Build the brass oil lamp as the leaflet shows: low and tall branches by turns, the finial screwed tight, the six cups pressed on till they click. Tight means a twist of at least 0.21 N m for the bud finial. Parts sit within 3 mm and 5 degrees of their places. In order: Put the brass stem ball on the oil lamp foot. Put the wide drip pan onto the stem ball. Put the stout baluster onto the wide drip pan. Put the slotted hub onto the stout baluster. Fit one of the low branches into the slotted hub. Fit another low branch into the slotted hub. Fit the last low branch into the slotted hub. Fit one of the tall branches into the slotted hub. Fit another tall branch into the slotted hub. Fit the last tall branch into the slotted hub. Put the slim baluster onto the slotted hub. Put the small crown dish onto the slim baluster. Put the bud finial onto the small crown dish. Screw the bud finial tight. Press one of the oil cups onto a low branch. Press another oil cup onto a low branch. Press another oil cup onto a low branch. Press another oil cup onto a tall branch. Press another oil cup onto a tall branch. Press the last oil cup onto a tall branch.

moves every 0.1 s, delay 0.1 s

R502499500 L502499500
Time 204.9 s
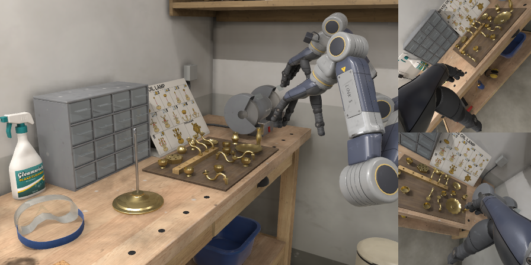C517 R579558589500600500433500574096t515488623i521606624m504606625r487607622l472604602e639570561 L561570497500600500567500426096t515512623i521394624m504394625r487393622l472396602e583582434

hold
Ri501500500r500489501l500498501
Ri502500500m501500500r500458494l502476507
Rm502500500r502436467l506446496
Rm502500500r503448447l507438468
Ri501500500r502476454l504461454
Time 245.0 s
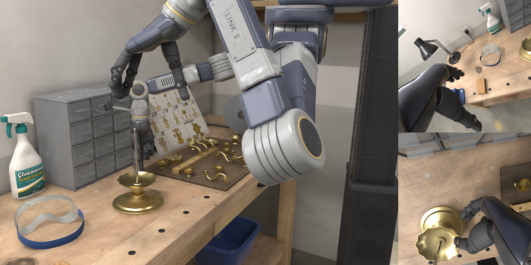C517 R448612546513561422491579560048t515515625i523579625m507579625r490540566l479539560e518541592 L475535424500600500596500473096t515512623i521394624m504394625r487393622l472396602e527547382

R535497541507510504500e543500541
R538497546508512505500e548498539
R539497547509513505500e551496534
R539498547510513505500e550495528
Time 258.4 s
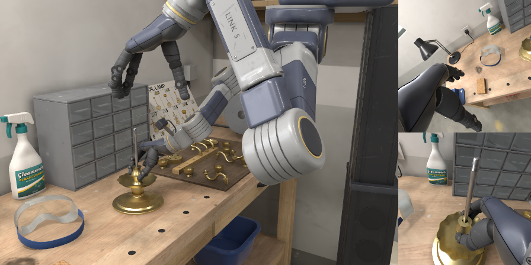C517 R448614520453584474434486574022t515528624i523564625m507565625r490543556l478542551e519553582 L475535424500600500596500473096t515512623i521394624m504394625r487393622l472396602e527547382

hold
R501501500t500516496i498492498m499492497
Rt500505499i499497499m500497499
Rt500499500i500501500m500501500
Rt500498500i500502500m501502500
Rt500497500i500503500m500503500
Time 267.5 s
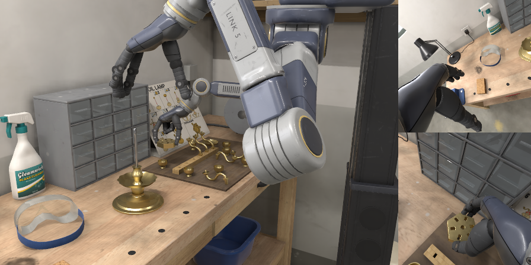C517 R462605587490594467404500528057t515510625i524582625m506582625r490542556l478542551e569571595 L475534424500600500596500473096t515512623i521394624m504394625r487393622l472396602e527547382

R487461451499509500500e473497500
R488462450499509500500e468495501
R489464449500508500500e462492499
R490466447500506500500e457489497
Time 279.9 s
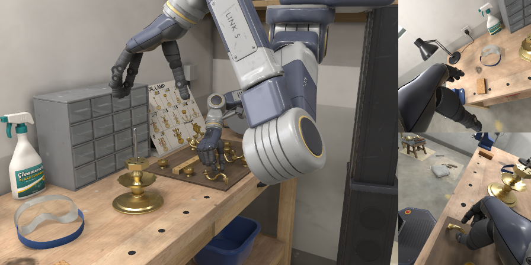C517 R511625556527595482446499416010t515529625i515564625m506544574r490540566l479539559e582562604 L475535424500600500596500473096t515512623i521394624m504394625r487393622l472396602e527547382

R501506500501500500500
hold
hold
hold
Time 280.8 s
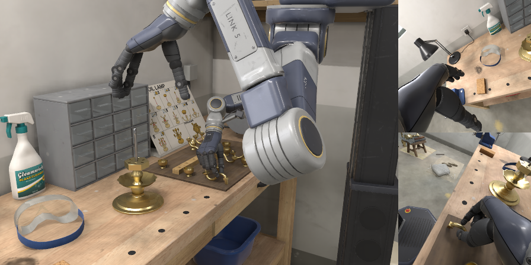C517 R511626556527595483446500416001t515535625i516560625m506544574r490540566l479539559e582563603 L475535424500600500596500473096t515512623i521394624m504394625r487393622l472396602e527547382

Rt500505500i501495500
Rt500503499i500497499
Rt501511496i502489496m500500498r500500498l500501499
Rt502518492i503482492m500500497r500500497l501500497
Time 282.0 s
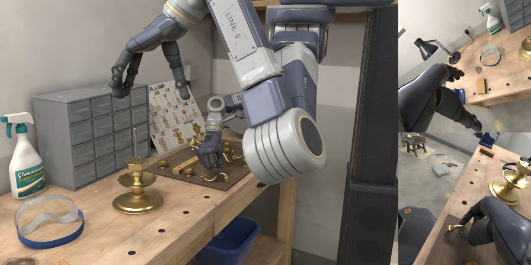C517 R511626556527595483446500416000t512539624i518557625m506544567r490540559l479540553e582563603 L475535424500600500596500473096t515512623i521394624m504394625r487393622l472396602e527547382

Rt508520492m500500497r500501498l500501498
hold
R501496500m500501498r499501499
R500490500
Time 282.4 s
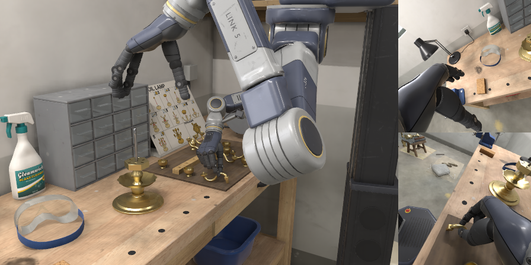C517 R511626556527595483446500416000t515539624i518557625m506544564r490541557l479541551e582563603 L475535424500600500596500473096t515512623i521394624m504394625r487393622l472396602e527547382

R493484497m500501498r499501499l500501499
R483480494501499502500
R471476491502499503500e471494509
R460473488502499504500i502481492r500502499e460491509
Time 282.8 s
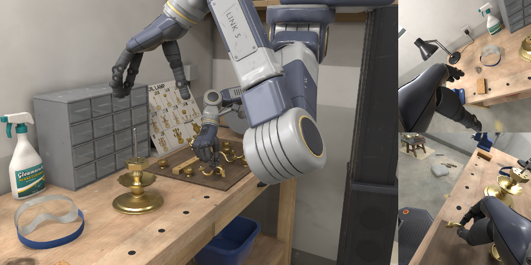C517 R503617554525595484447500415000t516538624i517557625m506545562r490542556l478542551e575561606 L475534424500600500596500473096t515512623i521394624m504394625r487393622l472396602e527547382

R453472488503499505500e454489506
R451472488503500505500e452487503
R451471489503500506500e452485501
R451471489503499506500e452483498
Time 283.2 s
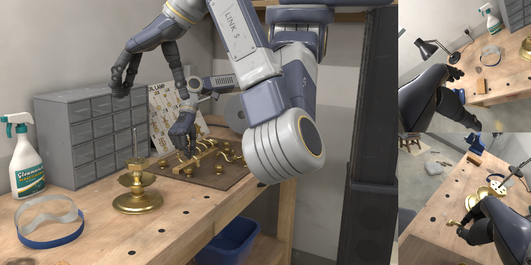C517 R481605548519598489448500415000t517539624i516557625m506545562r490543556l478542550e554555608 L475535424500600500596500473096t515512623i521394624m504394625r487393622l472396602e527547382

R451472487503499506500e452481494
R451474484504499506500e453480489
R452475480504499506500e455480484
R454477475503500506500e456481480
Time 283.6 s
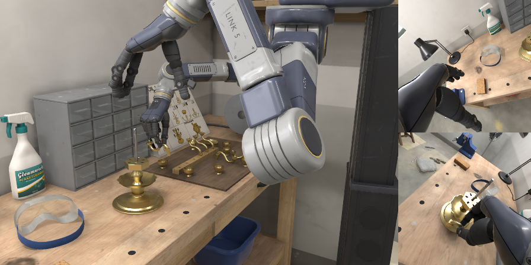C517 R459594541511599494450501414000t518539624i516557625m506545562r490543556l478542550e533546602 L475534424500600500596500473096t515512623i521394624m504394625r487393622l472396602e527547382

R456481471502500506500e459482476
R460485470502499505500e461483472
R468491475502500504500t501520492
R481502484
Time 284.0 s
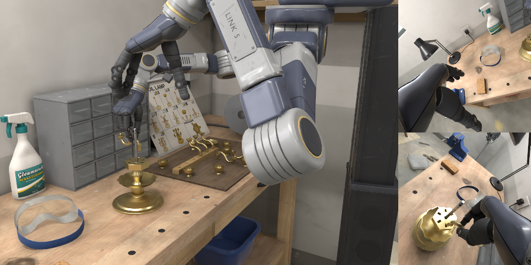C517 R441587528505600497450500413000t517539624i516557625m506545562r490543556l478542550e516539591 L475535424500600500596500473096t515512623i521394624m504394625r487393622l472396602e527547382

R491508493
R498509499
R502506502
R502503502
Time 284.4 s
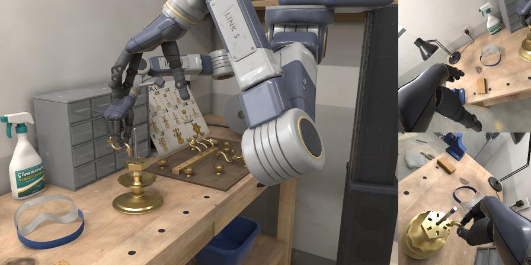C517 R438591526504600498450500413000t517539624i516557625m506545562r490543556l478542550e515540588 L475535424500600500596500473096t515512623i521394624m504394625r487393622l472396602e527547382

hold
hold
hold
R503502501499495503500
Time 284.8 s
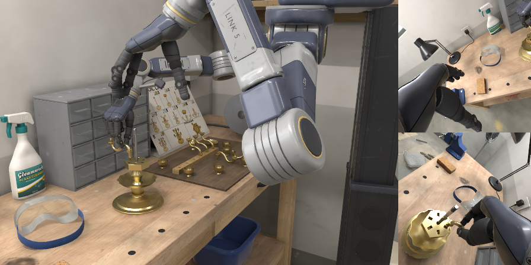C517 R438591526504600498450500413000t517539624i516557625m506545562r490543556l478542550e515540588 L475535424500600500596500473096t515512623i521394624m504394625r487393622l472396602e527547382

R503504502499491506500
R503503503499494504500
R502501502
hold
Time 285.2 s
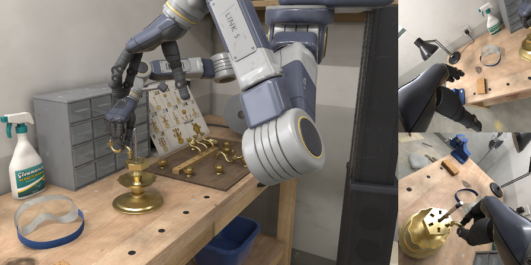C517 R438593526499600496457496410000t517539624i516557625m506545562r490543556l478542550e516542588 L475535424500600500596500473096t515512623i521394624m504394625r487393622l472396602e527547382

Rt501520492i503480491
hold
hold
Ri491486494
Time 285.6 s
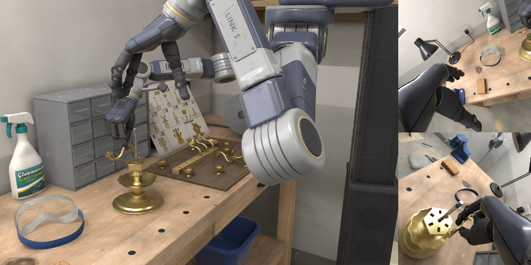C517 R438593526499600496457496410000t514552619i524543620m506545562r490543556l478542550e516542588 L475535424500600500596500473096t515512623i521394624m504394625r487393622l472396602e527547382

Rt503506498i495497499
Rt504505498i497496498
R502499501t505490506i497507504m500498512r500497510l501497509
hold
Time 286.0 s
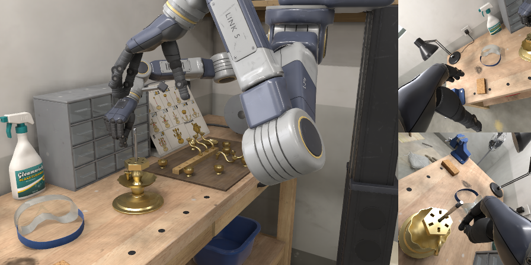C517 R438592526499600496457496410000t509552619i519545622m506544564r490543557l478541552e516542588 L475535424500600500596500473096t515512623i521394624m504394625r487393622l472396602e527547382

Ri498506504
R500499501500501500500t507485503i498513502m500500502r500500502l500500502
R496500504501503500500t507482503i498516502m500501501r500500501l500500501
R494502507502507499500i498517502
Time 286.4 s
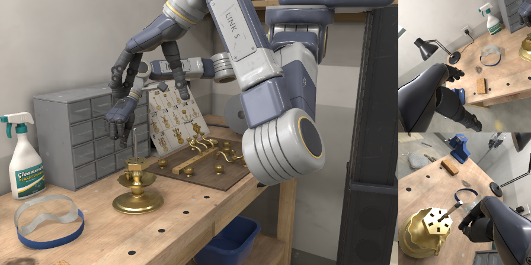C517 R437593527499600497455497411000t508544622i517550623m506543573r490541565l479539559e516542588 L475535424500600500596500473096t515512623i521394624m504394625r487393622l472396602e527547382

R498505507503512497500t506486502
R503507506504517496500
R505508507505522496500
R506509507505524495500e500493505
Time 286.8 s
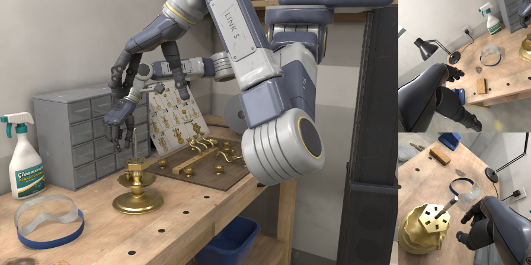C517 R437596530505600503435505424009t514530624i516564626m506544574r490540566l479539560e517541590 L475535424500600500596500473096t515512623i521394624m504394625r487393622l472396602e527547382

R506510505505525493500i499500500e497491502
R505510505505525493500e495493498
R505510505504525493500t501500501e495495496
R505509505502525492500e494496494
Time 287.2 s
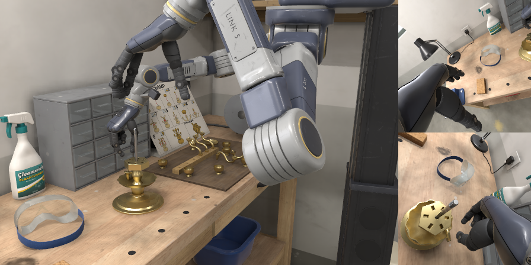C517 R439600532517598506413517454009t514530624i515564626m506544574r490540566l479539560e515538590 L475535424500600500596500473096t515512623i521394624m504394625r487393622l472396602e527547382

R506510505502525492500
R506511505502524493500
R506512505501522493500
R506512505500517494500
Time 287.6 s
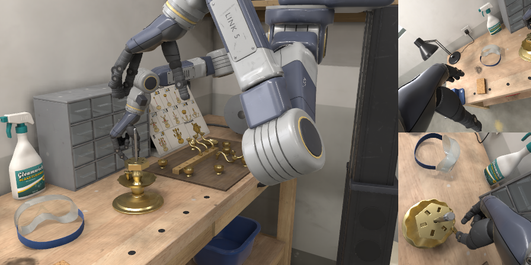C517 R442605534529596500405529488009t515530625i515564626m506544574r490540566l479539560e513538587 L475535424500600500596500473096t515512623i521394624m504394625r487393622l472396602e527547382

R504511504500510497500
R503509502
R502505501
R502501500500500500500
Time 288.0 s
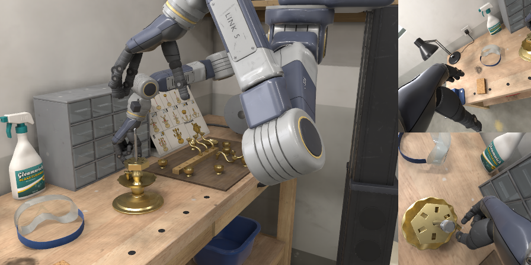C517 R443609535531595497405531497009t515530625i515564626m506544574r490540566l479539560e514540586 L475535424500600500596500473096t515512623i521394624m504394625r487393622l472396602e527547382

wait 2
R501499501
R501500501
R501504501
R501511500
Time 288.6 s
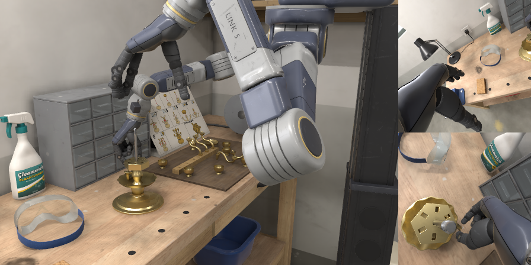C517 R442610535532595497405532497009t515530625i515564626m506544574r490540566l479539560e514541585 L475535424500600500596500473096t515512623i521394624m504394625r487393622l472396602e527547382

R501513500e499503496
R501510501
R500505501
R501502501
